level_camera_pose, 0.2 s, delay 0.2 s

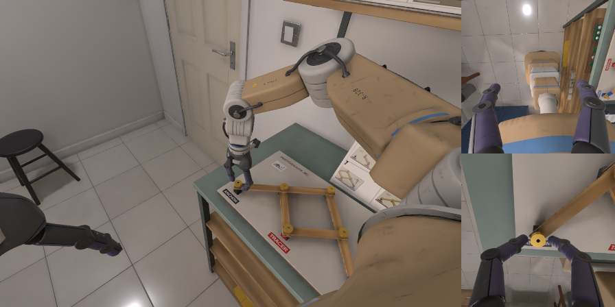R 25 571 485, 0 100 0, 66 0 -75, 34, tips 0 -25 146, 0 25 147. L -210 288 88, 0 100 -1, 76 0 65, 126, tips 0 75 146, 0 -74 147. Base. Head -40 42. Camera 637, 0 67 74, 100 0 0
R506643371500600500566500425034t500500500i500500500 L448572272500600499576500565126t500500500i500500500 B500500500 E500500

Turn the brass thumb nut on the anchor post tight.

R506642371500600500599500512034
